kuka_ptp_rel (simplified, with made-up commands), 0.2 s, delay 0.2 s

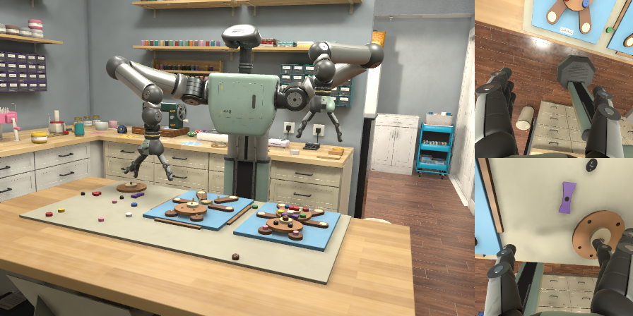R joints 118 53 -128 123 -68 6 -113, 435 -278 940, 0 1 -100, -2 -100 -1, 126, tips 0 -74 145, 23 103 129, 0 72 147, -23 102 130. L joints 167 60 -145 130 -84 34 -125, 373 350 1133, 0 0 -100, 0 -100 0, 126, tips 0 76 145, 23 -74 147, 0 -74 147, -23 -74 147. Torso joints 745. Base. Camera 1864 349 1324, -96 -20 -19, -21 98 4

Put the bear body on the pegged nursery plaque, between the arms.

R: PTP_REL {A1 3.12, A2 3.88, A3 -3.15, A4 -0.35, A5 -1.06, A6 -0.20, A7 -1.68}
L: PTP_REL {A1 0.16, A2 -0.14, A3 0.08, A4 -0.21, A5 -0.18, A6 0.29, A7 -0.20}
SET_torso({t1 -2.2})
